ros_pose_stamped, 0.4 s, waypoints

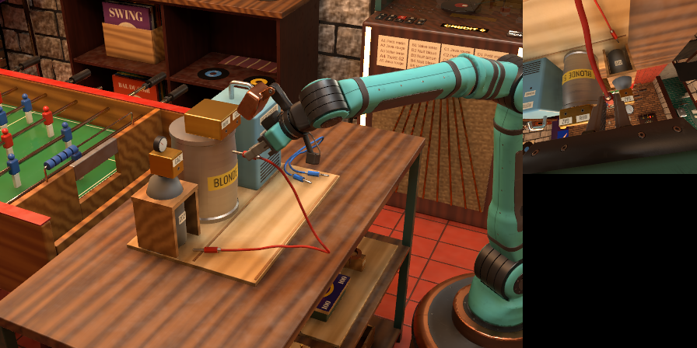R 524 583 289, 73 10 -67, -14 99 0, 14. Camera -278 1702 1029, 49 -71 -50, -83 -56 -2
pose: {position: {x: 0.5236, y: 0.5832, z: 0.2890}, orientation: {x: -0.066, y: 0.911, z: 0.028, w: 0.405}}
gripper: {position: 0.0142}

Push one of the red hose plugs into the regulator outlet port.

pose: {position: {x: 0.5735, y: 0.6202, z: 0.2554}, orientation: {x: -0.060, y: 0.911, z: 0.024, w: 0.406}}
gripper: {position: 0.0000}
